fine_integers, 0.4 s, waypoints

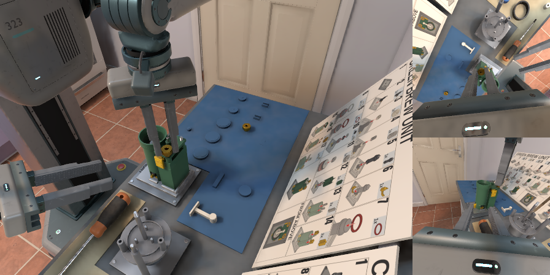R 435 -191 99, 39 86 -34, 91 -42 0, 46. L 540 -102 149, 0 0 -100, -73 -69 0, 21. Camera 808 -386 538, -38 61 -70, 87 49 -4
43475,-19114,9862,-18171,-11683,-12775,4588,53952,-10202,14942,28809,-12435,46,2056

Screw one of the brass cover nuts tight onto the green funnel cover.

43464,-19154,9856,-18258,-11688,-12767,4588,53955,-10258,14942,26441,-16941,18,3556
